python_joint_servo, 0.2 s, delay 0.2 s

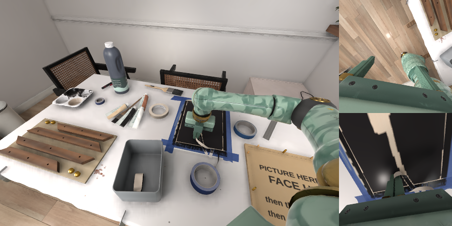R joints 61 63 -63 110 102 -103 120, 457 -324 767, -1 2 -100, -69 -72 -1, 1. L joints 20 136 -6 110 163 -95 38, 386 432 1089, 0 0 -100, 0 -100 0, 110. Torso joints 231. Base. Head -29 44. Camera 186 -39 1269, 63 -35 -69, -48 -88 0
right.servo_j([1.068, 1.091, -1.108, 1.920, 1.783, -1.793, 2.091])
right.gripper.move(0.001)
left.servo_j([0.354, 2.372, -0.104, 1.921, 2.843, -1.650, 0.670])
left.gripper.move(0.110)
torso.move(0.231)
base.move(0.000, 0.000, 0.000)
head.move(-0.498, 0.764)

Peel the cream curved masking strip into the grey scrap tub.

right.gripper.move(0.000)
